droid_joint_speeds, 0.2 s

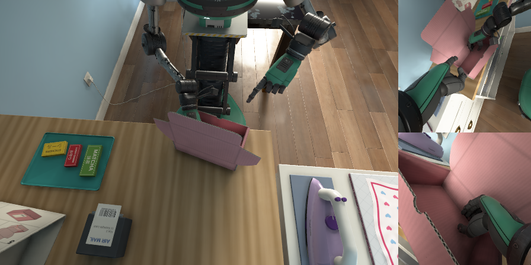R joints 11 12 -34 103 -10 -47 28, 521 -23 825, 36 10 -93, 89 24 38, 26, tips 14 28 124, 21 68 125, 4 69 125, -12 68 121, -28 71 110. L joints 8 44 3 137 61 -91 -2, 372 208 989, -4 1 -100, -77 64 4, 0, tips 32 -83 88, 27 -143 97, 5 -40 64, -10 -38 59, -21 -38 54. Torso joints 293. Base. Camera 861 28 1551, -47 -6 -88, -10 99 -2

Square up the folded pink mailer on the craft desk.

[0.03, 0.02, 0.01, 0.03, 0.05, -0.04, -0.03, 0.58, 0.000, -0.005, 0.001, 0.000, 0.000, 0.000, 0.000, 0.000, 0.000, 0.000, 0.000, 0.000, 0.000, 0.000, 0.000, -0.01, 0.00, 0.00, 0.00, 0.00, 0.00, 0.00, 1.00, 0.000, 0.000, 0.000, 0.000, 0.000, 0.000, 0.000, 0.000, 0.000, 0.000, 0.000, 0.000, 0.000, 0.000, 0.000, 0.000, 0.000, 0.000, 0.00]
